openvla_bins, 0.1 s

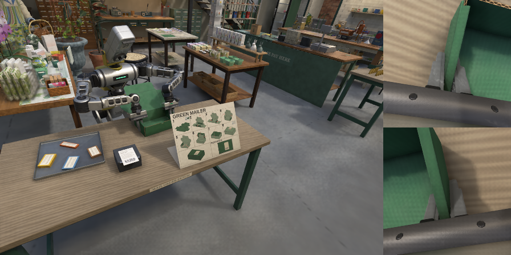R -336 11 1332, 13 94 31, -81 29 -52, 9. L -136 -70 1449, 16 95 28, -81 29 -52, 9. Base. Camera 806, 7 -82 -56

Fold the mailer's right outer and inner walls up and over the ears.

128 129 129 128 128 128 20 128 132 131 128 128 128 21 128 128 128
